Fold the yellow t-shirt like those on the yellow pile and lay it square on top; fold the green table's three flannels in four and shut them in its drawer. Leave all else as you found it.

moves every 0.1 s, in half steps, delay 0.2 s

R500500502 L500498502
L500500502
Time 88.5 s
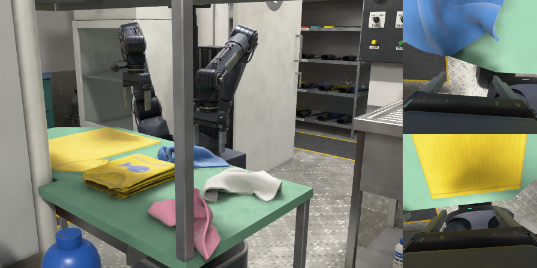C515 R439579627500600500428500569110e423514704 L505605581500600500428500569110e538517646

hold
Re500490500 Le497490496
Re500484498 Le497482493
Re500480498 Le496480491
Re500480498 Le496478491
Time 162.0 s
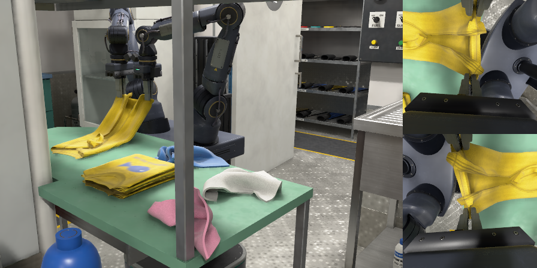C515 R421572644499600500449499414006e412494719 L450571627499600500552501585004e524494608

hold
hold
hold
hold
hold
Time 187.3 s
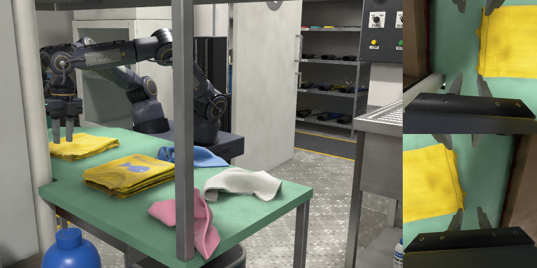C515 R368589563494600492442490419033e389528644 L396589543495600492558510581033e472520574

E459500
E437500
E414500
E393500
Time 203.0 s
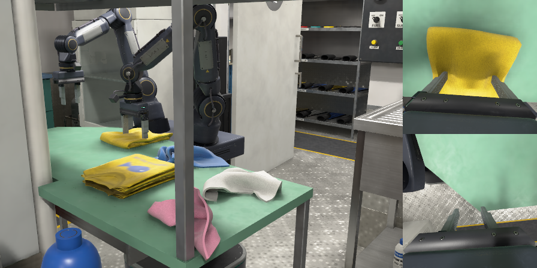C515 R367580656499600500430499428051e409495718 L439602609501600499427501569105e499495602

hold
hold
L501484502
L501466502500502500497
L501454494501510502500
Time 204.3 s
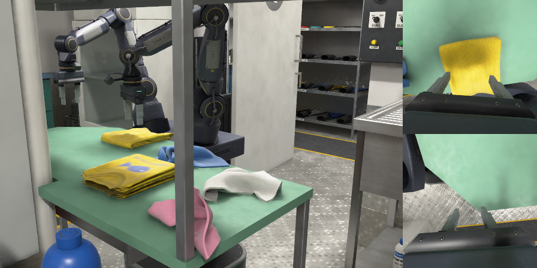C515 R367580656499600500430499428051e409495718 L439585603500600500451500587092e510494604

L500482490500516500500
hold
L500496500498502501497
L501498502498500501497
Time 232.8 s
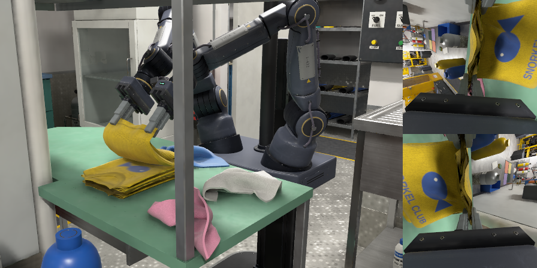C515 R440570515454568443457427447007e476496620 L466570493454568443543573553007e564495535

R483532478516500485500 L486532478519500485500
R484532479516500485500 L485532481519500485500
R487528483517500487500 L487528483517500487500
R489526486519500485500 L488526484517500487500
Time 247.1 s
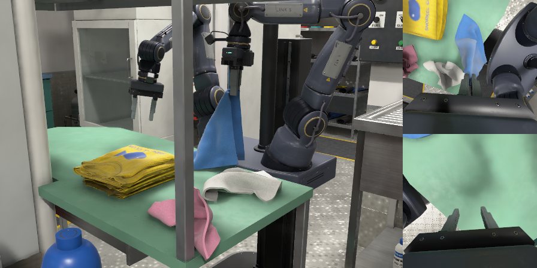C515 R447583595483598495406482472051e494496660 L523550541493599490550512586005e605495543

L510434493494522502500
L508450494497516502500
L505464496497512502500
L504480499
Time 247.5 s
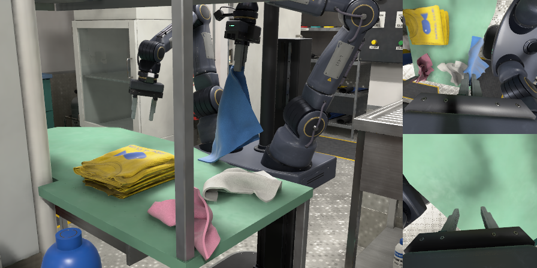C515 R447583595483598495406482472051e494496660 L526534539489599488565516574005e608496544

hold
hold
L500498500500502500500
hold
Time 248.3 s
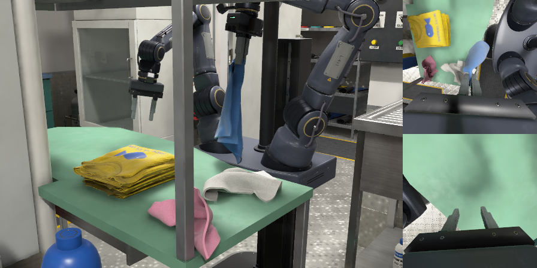C515 R447583595483598495406482472051e494496660 L526531538488598487568518571005e608496544

hold
hold
hold
L501500502
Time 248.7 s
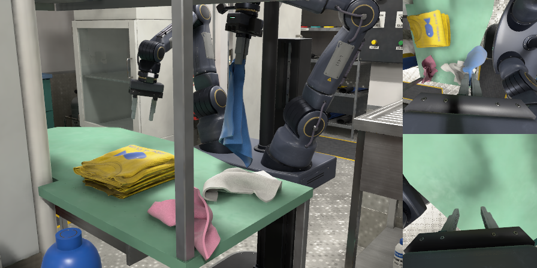C515 R447583595483598495406482472051e494496660 L526531538488598487568518571005e608496544

hold
hold
hold
hold
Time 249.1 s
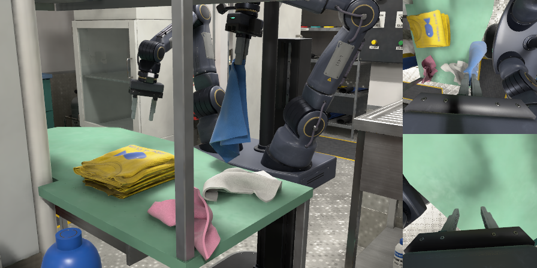C515 R447583595483598495406482472051e494496660 L526531539488598487568518571005e608496544

hold
hold
hold
hold
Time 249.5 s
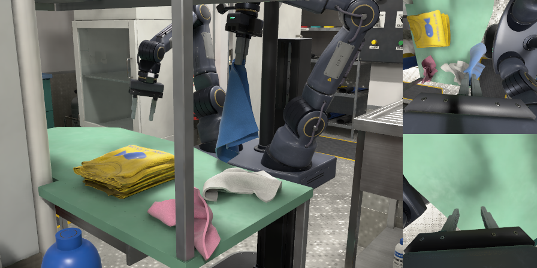C515 R447583595483598495406482472051e494496660 L526531539488598487568518571005e608496544

hold
hold
hold
hold
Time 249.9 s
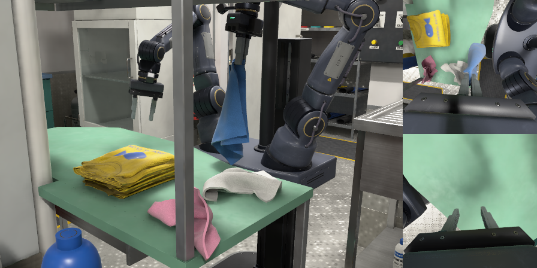C515 R447583595483598495406482472051e494496660 L526531539488598487568518571005e608496544

hold
hold
hold
hold
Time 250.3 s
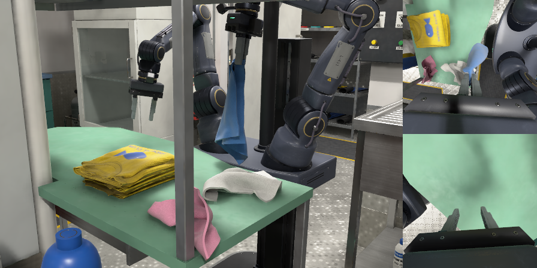C515 R447583595483598495406482472051e494496660 L526531539488598487568518571005e608496544

hold
hold
hold
hold
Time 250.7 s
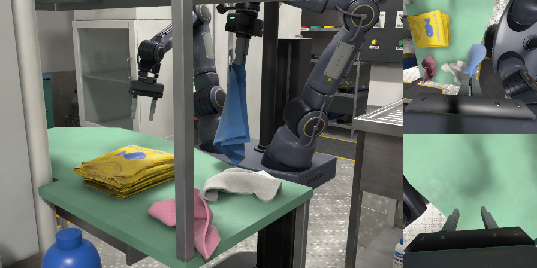C515 R447583595483598495406482472051e494496660 L526531539488598487568518571005e608496544

hold
hold
hold
hold
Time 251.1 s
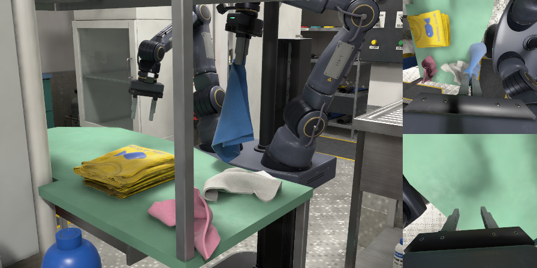C515 R447583595483598495406482472051e494496660 L526531539488598487568518571005e608496544

hold
hold
hold
hold
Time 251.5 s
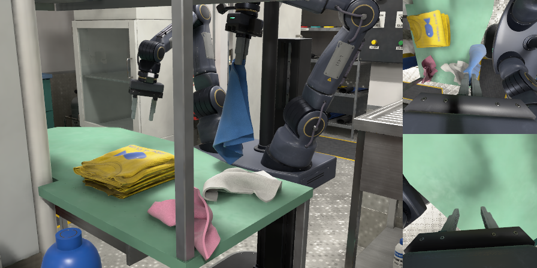C515 R447583595483598495406482472051e494496660 L526531539488598487568518571005e608496544

hold
hold
hold
hold
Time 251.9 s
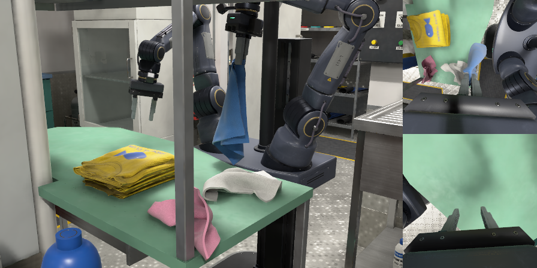C515 R447583595483598495406482472051e494496660 L526531539488598487568518571005e608496544

hold
hold
hold
hold
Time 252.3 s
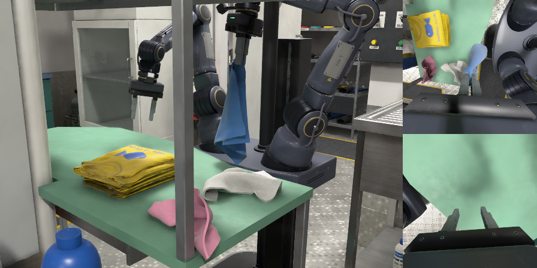C515 R447583595483598495406482472051e494496660 L526531539488598487568518571005e608496544

hold
hold
hold
hold
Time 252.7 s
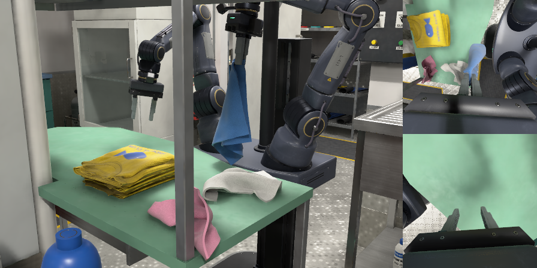C515 R447583595483598495406482472051e494496660 L526531539488598487568518571005e608496544

hold
hold
hold
hold
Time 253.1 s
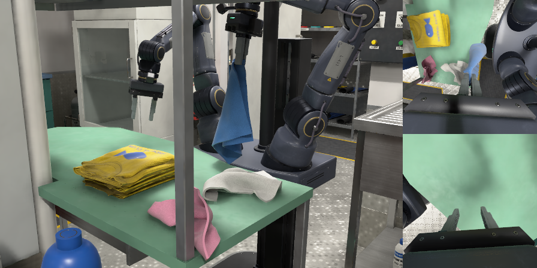C515 R447583595483598495406482472051e494496660 L526531539488598487568518571005e608496544

hold
hold
hold
hold
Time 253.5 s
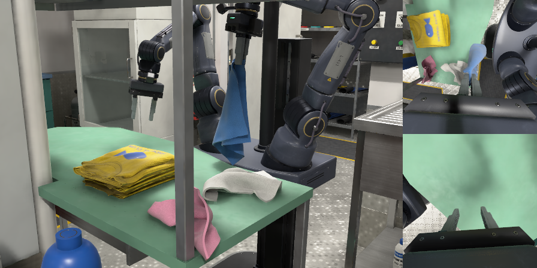C515 R447583595483598495406482472051e494496660 L526531539488598487568518571005e608496544

hold
hold
hold
hold
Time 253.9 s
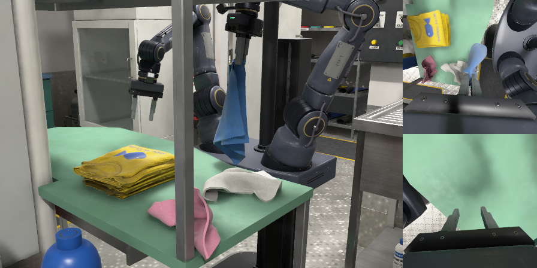C515 R447583595483598495406482472051e494496660 L526531539488598487568518571005e608496544

hold
hold
hold
hold
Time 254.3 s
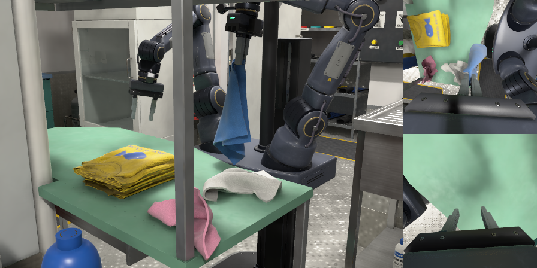C515 R447583595483598495406482472051e494496660 L526531539488598487568518571005e608496544

hold
hold
hold
hold
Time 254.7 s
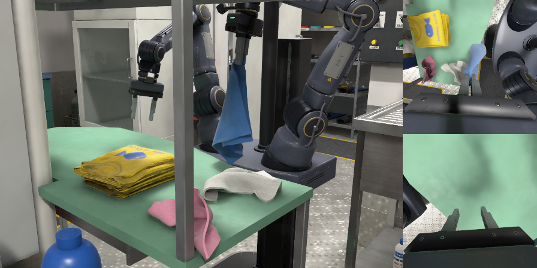C515 R447583595483598495406482472051e494496660 L526531539488598487568518571005e608496544

hold
hold
hold
hold
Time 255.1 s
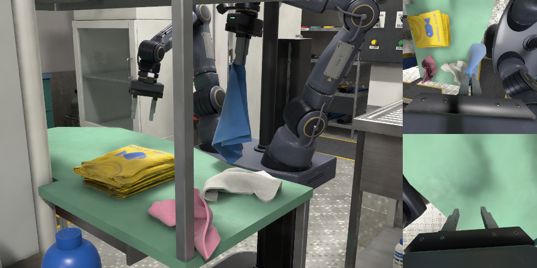C515 R447583595483598495406482472051e494496660 L526531539488598487568518571005e608496544

hold
hold
hold
hold
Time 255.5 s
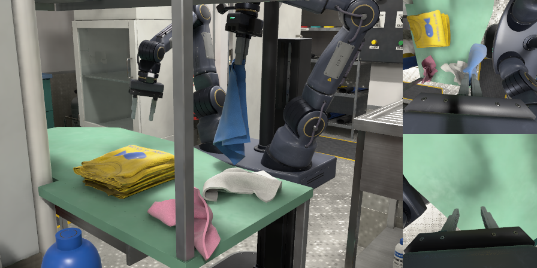C515 R447583595483598495406482472051e494496660 L526531539488598487568518571005e608496544

hold
hold
hold
hold
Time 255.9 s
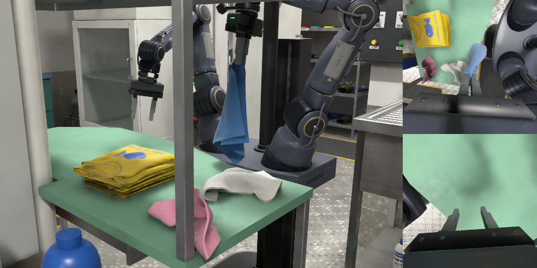C515 R447583595483598495406482472051e494496660 L526531539488598487568518571005e608496544

hold
hold
hold
hold
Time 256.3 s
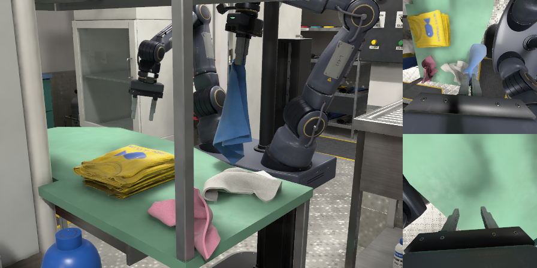C515 R447583595483598495406482472051e494496660 L526531539488598487568518571005e608496544

hold
hold
hold
hold
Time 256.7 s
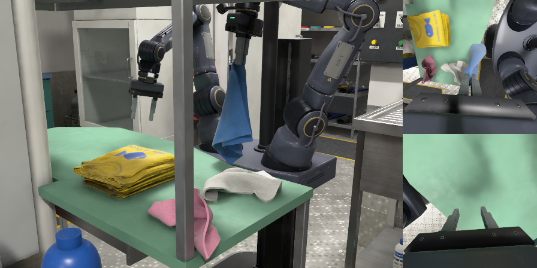C515 R447583595483598495406482472051e494496660 L526531539488598487568518571005e608496544

hold
hold
B497496500
B493489500
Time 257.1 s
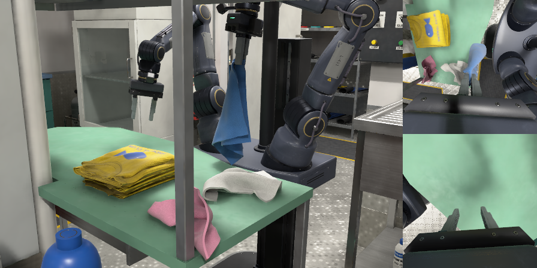C515 R447583595483598495406482472051e494496660 L526531539488598487568518571005e608496544

B488481501
R499498506499500498500 B483473501
B479467501
B476462502
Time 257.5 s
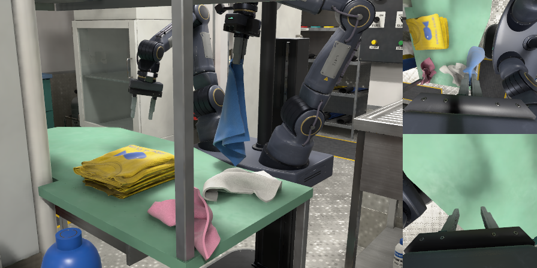C515 R445583603483598495406483471051e492496669 L524531547488598487568518571005e606496553

B472456502
B469451502
B466447502
B464444502
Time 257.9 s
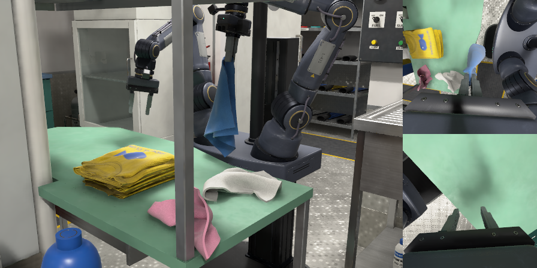C515 R440583624484599495406483471051e486496690 L519531568488598487568518571005e600496575

R501500502 B463443502
B463442503
B463441503
B463442502
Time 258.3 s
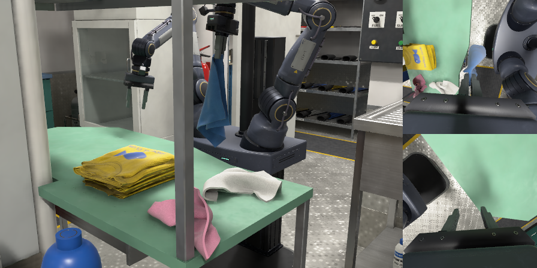C515 R432583652484599495406483470051e478496718 L512531597488598487567518572005e593496604

B465445502
B468449502
B470453502
B473458501
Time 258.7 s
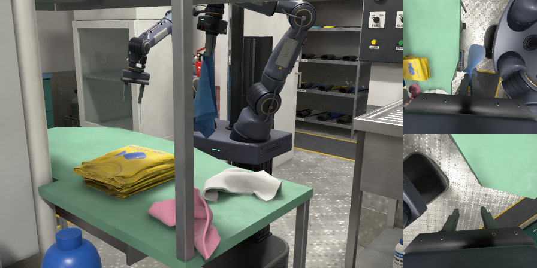C515 R424583680484599495406483470051e470496746 L504531625488598487567518572005e586496632

B475462501
B480469501
B485475501
B489482501
